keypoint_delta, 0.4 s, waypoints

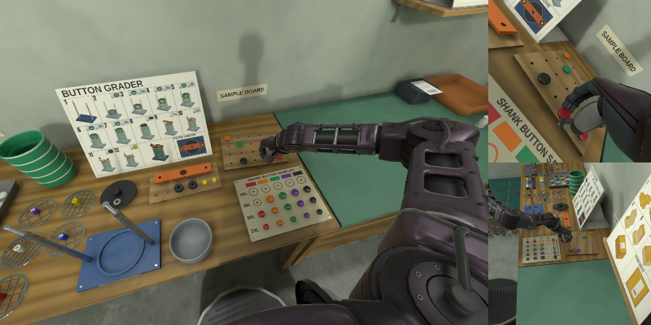R 80 532 449, 0 100 0, -48 0 88, 17, tips 12 24 105, 20 54 106, 5 54 106, -8 34 51, -18 33 46. Base. Head -20 51. Camera 581, 0 78 63, 100 0 0

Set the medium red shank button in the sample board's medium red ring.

R478497409497500516500500482t501509498i499495499m500497498r500501499l500501499 E501500
